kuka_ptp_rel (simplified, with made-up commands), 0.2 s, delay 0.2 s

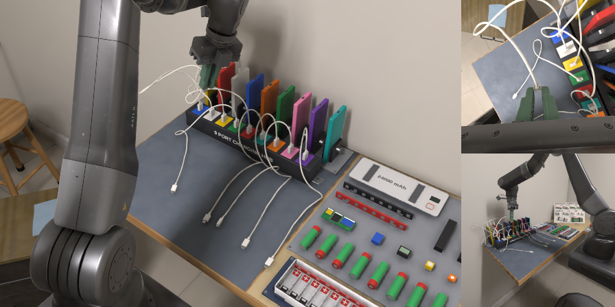R joints -21 43 66 16 76 -51, 585 197 215, -15 23 -96, 90 -36 -23, 11. Torso joints 528. Base. Camera -119 -424 836, 58 46 -67, 60 -80 -2

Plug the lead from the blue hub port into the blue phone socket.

PTP_REL {A1 4.87, A2 5.04, A3 -7.77, A4 7.45, A5 1.87, A6 -13.29}
GRIP(0.4)
